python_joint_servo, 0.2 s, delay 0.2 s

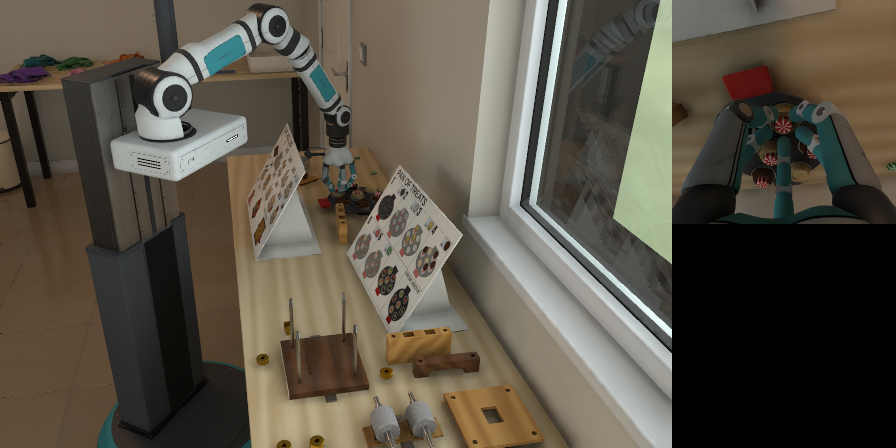R joints -68 62 83 0 34 5, 287 550 906, 0 0 -100, 46 89 0, 31, tips 0 -23 146, 22 -7 146, 14 19 146, -14 19 146, -22 -7 146. Torso joints 872. Base. Camera 1132 -1223 1773, -39 80 -46, 90 43 0
arm.servo_j([-1.179, 1.083, 1.455, 0.002, 0.601, 0.080])
arm.gripper.move(0.031)
arm.move_thumb(0.000, -0.023, 0.146)
arm.move_index(0.022, -0.007, 0.146)
arm.move_middle(0.014, 0.019, 0.146)
arm.move_ring(-0.014, 0.019, 0.146)
arm.move_little(-0.022, -0.007, 0.146)
torso.move(0.872)
base.move(0.000, 0.000, 0.000)

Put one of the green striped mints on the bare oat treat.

arm.servo_j([-1.221, 1.034, 1.431, 0.003, 0.674, 0.109])
arm.gripper.move(0.035)
arm.move_thumb(0.000, -0.025, 0.146)
arm.move_index(0.024, -0.008, 0.146)
arm.move_middle(0.014, 0.020, 0.146)
arm.move_ring(-0.015, 0.021, 0.146)
arm.move_little(-0.023, -0.008, 0.146)
